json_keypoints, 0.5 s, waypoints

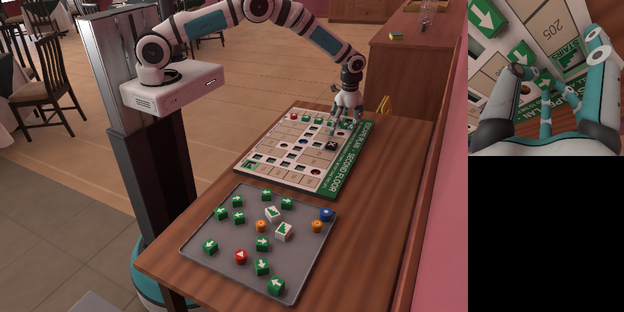R 549 478 34, 0 0 -100, 99 10 0, 30, tips 0 -23 146, 89 -29 145, 13 18 146, -13 18 146, -89 -29 145. Base. Camera 956 -676 689, -55 63 -55, 78 61 -9
{"arm": {"points": [548.5, 477.7, 154.3, 524.1, 475.4, 34.2, 573.5, 480.6, 34.3], "thumb": [0.0, -23.4, 146.4], "index": [89.2, -29.3, 144.7], "middle": [13.4, 18.0, 146.2], "ring": [-13.3, 18.3, 145.8], "little": [-88.7, -28.6, 144.9]}, "base": [0.0, 0.0, 0.000]}

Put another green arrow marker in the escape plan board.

{"arm": {"points": [548.7, 478.6, 160.8, 520.3, 475.8, 40.7, 577.6, 481.9, 40.9], "thumb": [0.0, -27.8, 146.5], "index": [91.2, -29.3, 143.7], "middle": [16.8, 22.4, 146.3], "ring": [-16.4, 21.6, 146.0], "little": [-90.8, -29.6, 143.9]}, "base": [-0.1, -0.1, 0.000]}
